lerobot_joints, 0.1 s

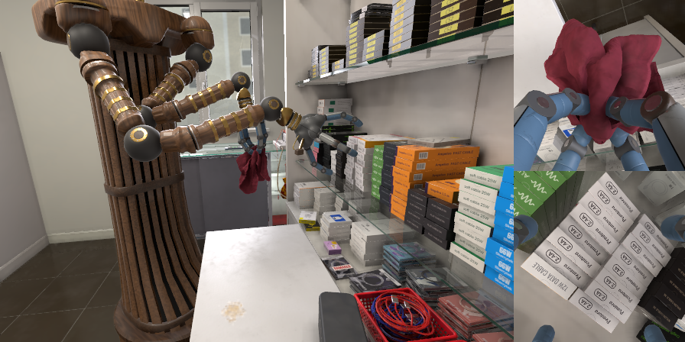R joints 11 41 -65 90 14 -50 -63, 811 229 1111, 68 54 -50, -63 78 0, 169, tips 0 -94 179, 94 0 179, 0 94 179, -94 0 179. L joints -87 55 103 145 -50 -102 -73, 448 201 1082, 20 5 -98, -92 34 -17, 16, tips 0 18 179, 22 -1 180, 1 -17 180, -19 3 179. Torso joints 517. Camera 1159 -672 1273, -61 75 -24, 78 62 -4
{"right_j1.pos": 10.7, "right_j2.pos": 41.5, "right_j3.pos": -65.1, "right_j4.pos": 89.9, "right_j5.pos": 14.4, "right_j6.pos": -50.5, "right_j7.pos": -63.2, "right_grip.pos": 86, "right_thumb_x.pos": 0.0, "right_thumb_y.pos": -94.2, "right_thumb_z.pos": 178.8, "right_index_x.pos": 94.0, "right_index_y.pos": 0.0, "right_index_z.pos": 178.8, "right_middle_x.pos": 0.0, "right_middle_y.pos": 94.0, "right_middle_z.pos": 178.8, "right_ring_x.pos": -94.0, "right_ring_y.pos": 0.0, "right_ring_z.pos": 178.8, "left_j1.pos": -87.4, "left_j2.pos": 54.8, "left_j3.pos": 103.3, "left_j4.pos": 145.1, "left_j5.pos": -50.2, "left_j6.pos": -102.1, "left_j7.pos": -73.3, "left_grip.pos": 8, "left_thumb_x.pos": 0.0, "left_thumb_y.pos": 18.1, "left_thumb_z.pos": 179.0, "left_index_x.pos": 22.0, "left_index_y.pos": -1.0, "left_index_z.pos": 179.6, "left_middle_x.pos": 0.6, "left_middle_y.pos": -17.4, "left_middle_z.pos": 180.1, "left_ring_x.pos": -18.6, "left_ring_y.pos": 2.6, "left_ring_z.pos": 179.0, "t1.pos": 517.1}

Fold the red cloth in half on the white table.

{"right_j1.pos": 10.7, "right_j2.pos": 41.5, "right_j3.pos": -65.1, "right_j4.pos": 89.9, "right_j5.pos": 14.5, "right_j6.pos": -50.5, "right_j7.pos": -63.2, "right_grip.pos": 86, "right_thumb_x.pos": 0.0, "right_thumb_y.pos": -94.6, "right_thumb_z.pos": 178.5, "right_index_x.pos": 94.5, "right_index_y.pos": 0.0, "right_index_z.pos": 178.4, "right_middle_x.pos": 0.0, "right_middle_y.pos": 94.5, "right_middle_z.pos": 178.4, "right_ring_x.pos": -94.5, "right_ring_y.pos": 0.0, "right_ring_z.pos": 178.4, "left_j1.pos": -87.4, "left_j2.pos": 54.8, "left_j3.pos": 103.3, "left_j4.pos": 145.1, "left_j5.pos": -50.2, "left_j6.pos": -102.2, "left_j7.pos": -73.3, "left_grip.pos": 0, "left_thumb_x.pos": 0.0, "left_thumb_y.pos": 14.4, "left_thumb_z.pos": 177.4, "left_index_x.pos": 15.2, "left_index_y.pos": -0.1, "left_index_z.pos": 176.1, "left_middle_x.pos": -0.3, "left_middle_y.pos": -8.8, "left_middle_z.pos": 175.8, "left_ring_x.pos": -13.0, "left_ring_y.pos": -0.4, "left_ring_z.pos": 176.4, "t1.pos": 517.1}
